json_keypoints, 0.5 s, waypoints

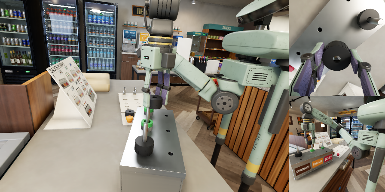R 568 252 234, 0 0 -100, 76 65 0, 46. Base. Camera 608 688 397, -2 -94 -34, -100 -1 8
{"arm": {"points": [568.6, 251.3, 354.2, 543.2, 230.2, 234.2, 593.2, 272.9, 234.2]}, "base": [0.0, 0.0, 0.000]}

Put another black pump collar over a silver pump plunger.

{"arm": {"points": [580.1, 235.3, 331.4, 559.0, 216.4, 211.4, 602.4, 253.5, 211.5]}}
